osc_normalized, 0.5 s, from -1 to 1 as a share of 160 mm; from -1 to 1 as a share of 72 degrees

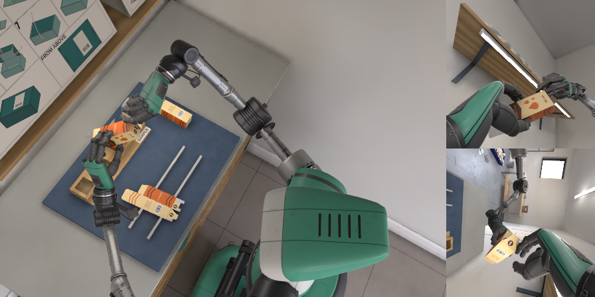R 612 -110 1275, 68 47 -57, -51 85 11, 14, tips 15 32 124, 23 61 125, 6 62 126, -10 40 66, -21 39 60. L 622 -55 1208, 13 -97 19, -52 -23 -82, 38, tips 15 -20 125, 24 -73 125, 6 -72 125, -10 -43 56, -22 -42 51. Base. Camera 274 420 2336, 6 -47 -88, -90 -41 16

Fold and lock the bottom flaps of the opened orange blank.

[-0.326, 0.005, 0.015, -0.018, -0.011, -0.028, 0.70, 0.000, 0.000, 0.000, 0.000, 0.000, 0.000, 0.000, 0.000, 0.000, 0.000, 0.000, 0.000, 0.000, 0.000, 0.000, 0.000, 0.000, 0.000, 0.000, 0.000, 0.000, 0.54, 0.000, 0.000, 0.000, 0.000, 0.000, 0.000, 0.000, 0.000, 0.000, 0.000, 0.000, 0.000, 0.000, 0.000, 0.000, 0.000, 0.000, 0.000]
